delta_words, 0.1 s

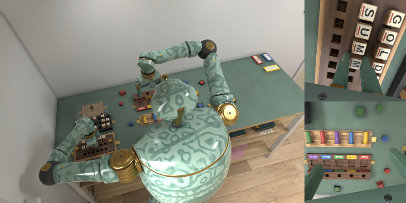R -64 820 742, 0 100 0, -89 0 -46, 110. L -406 1092 587, -1 100 0, -24 0 97, 18. Base. Camera 1140, -5 77 63, 100 6 0

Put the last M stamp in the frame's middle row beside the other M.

R right 0 L down 3 near 1 tipaway 0 close 6 B500500500
